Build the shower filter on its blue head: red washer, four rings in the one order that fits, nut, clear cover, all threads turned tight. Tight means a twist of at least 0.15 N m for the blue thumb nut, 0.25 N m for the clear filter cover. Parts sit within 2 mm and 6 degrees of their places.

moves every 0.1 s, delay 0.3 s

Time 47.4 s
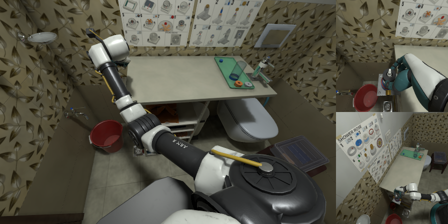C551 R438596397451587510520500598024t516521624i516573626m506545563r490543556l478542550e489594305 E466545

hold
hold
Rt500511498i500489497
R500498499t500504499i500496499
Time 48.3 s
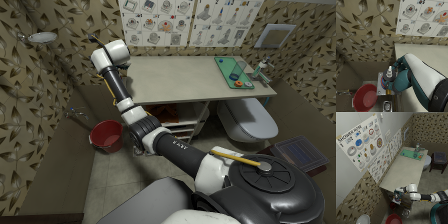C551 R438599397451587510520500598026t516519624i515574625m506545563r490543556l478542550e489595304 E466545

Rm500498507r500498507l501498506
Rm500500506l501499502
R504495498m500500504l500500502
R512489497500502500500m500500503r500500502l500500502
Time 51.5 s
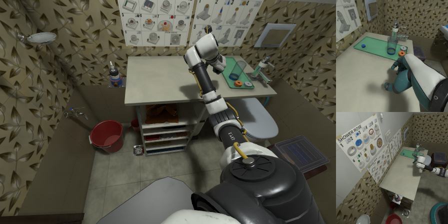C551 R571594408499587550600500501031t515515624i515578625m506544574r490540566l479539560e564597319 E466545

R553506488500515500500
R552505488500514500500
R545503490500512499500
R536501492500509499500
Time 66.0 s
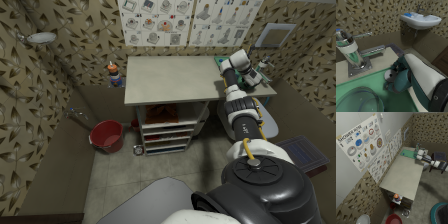C551 R632612406533584543580500440026t515518625i515575625m506544575r490540566l479539560e572583323 E466545

Rt500509498i501490498m500500497r500500497l501500497
Rt500514497i501486497
Rm500500497r500500497
R499493496500499500500t501515497i501486497m500500497r500500497l501500497
R497484495500497500500m500500497r500500497
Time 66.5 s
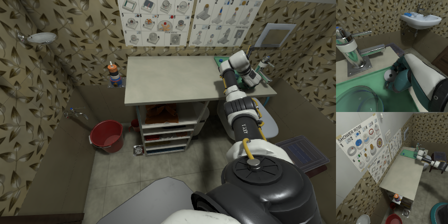C551 R632613406533584543580500440024t515520624i515573625m506544573r490540565l479539558e572583323 E466545

R493470493501493500500m500500497r500500497
R487457492501489500500m500500497r500500497l500500498
R478450492500486500500
R469449495499484500500m500500497r500501497l500500498
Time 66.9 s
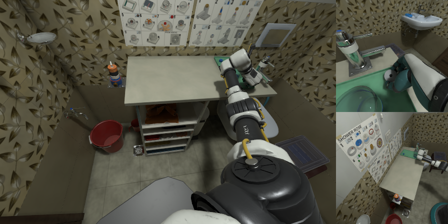C551 R631607405531584545582500443023t515520624i515573625m506544569r490540561l479539555e578584320 E466545

R460455499499483500500
R454461502500483500500m500500497l500501498
R449469504500482501500
R446475504500482501500m500501498r499501499l500501499
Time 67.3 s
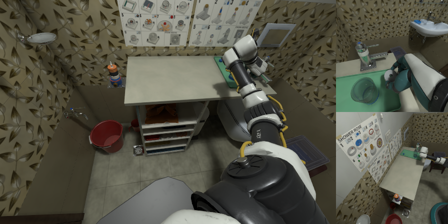C551 R621591404523584550591499459023t515521624i515573625m506544566r491540558l479539553e588580315 E466545

R444481504500481500500
R443484505500481500500
R443488504500481500500r500502499l500501500
R442491504501481500500
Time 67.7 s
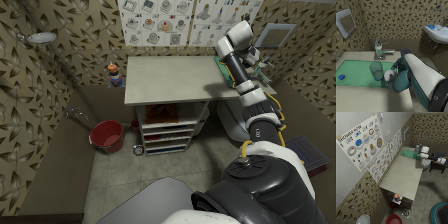C551 R597579406508584554599500486023t515521624i515573625m506545563r490541557l479540551e584581317 E466545

R442494503501481500500
R442495502500481501500
R441497500500481501500
R441497499500480500500
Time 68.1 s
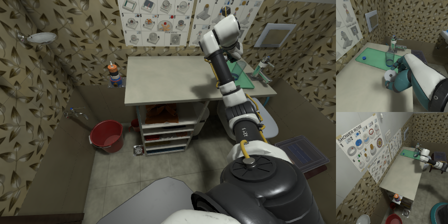C551 R573575408493584554599499513023t515521624i515573625m506545563r490543556l478541551e571589321 E466545

R441499499500480500500
R441499498500481500500
R442500497501482500500
R442500495501481500500
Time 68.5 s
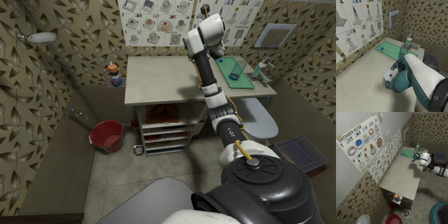C551 R552575409481584551593500536023t515521624i515573625m506545563r490543556l478541551e559593323 E466545

R442501494500481501500
R441501493500482501500
R441501492500482500500
R441501491500482500500
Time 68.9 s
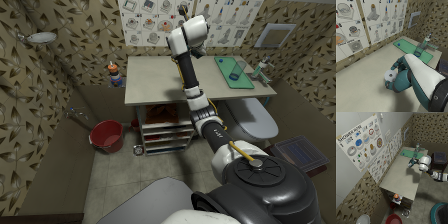C551 R525576407466584543578500562023t515521624i515573625m506545563r490543556l478541551e539598323 E466545

R441501491500483500500
R442501490500484500500
R442501489500484500500
R442500488500484501500
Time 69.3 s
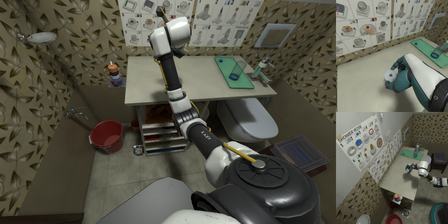C551 R504577404458584534563500577023t515521624i515573625m506545563r490543556l478541551e526600321 E466545

R442501487500485501500
R441500487501485501500
R442500487501486500500
R443500488500487500500
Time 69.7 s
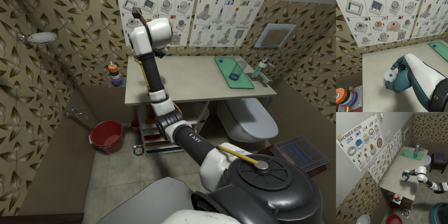C551 R477578399451584523542500591023t515521624i515573625m506545563r490543556l478541551e506598315 E466545

R451498491500490500500
R462498494500494500500
R476498497
R489499498
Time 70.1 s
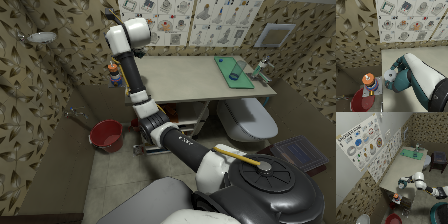C551 R456579395448584514527500596023t515521624i515573625m506545563r490543556l478541551e496595310 E466545

hold
hold
hold
hold
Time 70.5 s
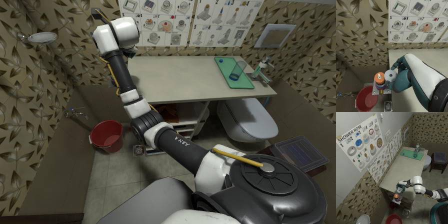C551 R448579394447584513523500597023t515521624i515573625m506545563r490543556l478541551e490592308 E466545

hold
R501498499
hold
R500498499
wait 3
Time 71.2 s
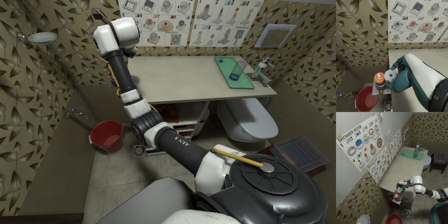C551 R448579394447584513523500597023t515521624i515573625m506545563r490543556l478541551e491592308 E466545

R491498501
R481499503
R473500505t500514497
R471503506
R479508504
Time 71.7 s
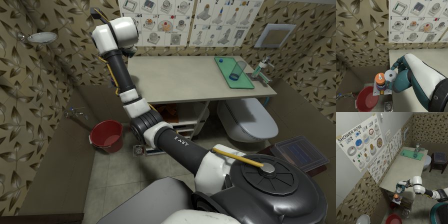C551 R444579395447584512523500597023t515521624i515573625m506545563r490543556l478541551e489590308 E466545

R490515501
R498516499501500501500
R500514498
R500511498
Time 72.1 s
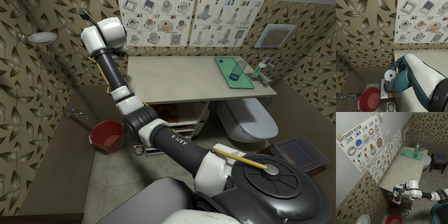C551 R436583398448584512523500597023t514521624i515573625m506545563r490543556l478541551e486587307 E466545

R500510498
R500506499
hold
hold
